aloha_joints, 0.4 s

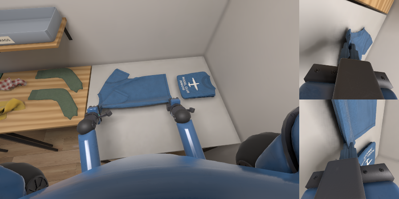R joints -7 -19 118 -6 -51 -81, 478 -185 823, 74 1 -67, 67 1 74, 4. L joints 10 -19 118 9 -51 78, 476 257 826, 74 1 -67, 67 1 74, 7. Torso joints 655. Base. Camera 95 -7 1563, 48 -5 -87, -11 -99 0
[0.173, -0.338, 2.058, 0.157, -0.896, 1.363, 0.07, -0.126, -0.337, 2.051, -0.111, -0.884, -1.422, 0.04, 0.655, 0.000, 0.000, 0.000]

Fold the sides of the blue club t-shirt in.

[0.195, -0.405, 2.043, 0.204, -0.791, 1.304, 0.08, -0.149, -0.406, 2.038, -0.162, -0.778, -1.362, 0.02, 0.655, 0.000, 0.000, 0.000]
